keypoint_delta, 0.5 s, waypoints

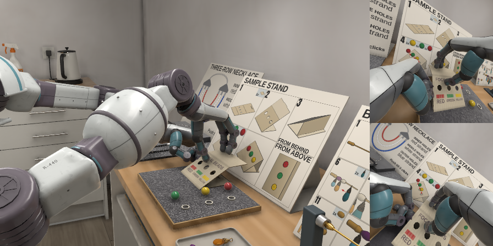R 86 339 962, 18 98 7, 81 -19 55, 48, tips 22 24 153, 30 92 155, 6 93 154. L 36 389 985, 31 56 -77, -93 0 -37, 0, tips 30 -55 100, 26 -60 154, 8 -55 93. Base. Camera 419, 0 26 97, 100 0 0

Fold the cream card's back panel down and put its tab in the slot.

R535518515429481469422525464t500500500i500500500 L502502499497504502497504502t500500499i499499500m500500500 B500500500
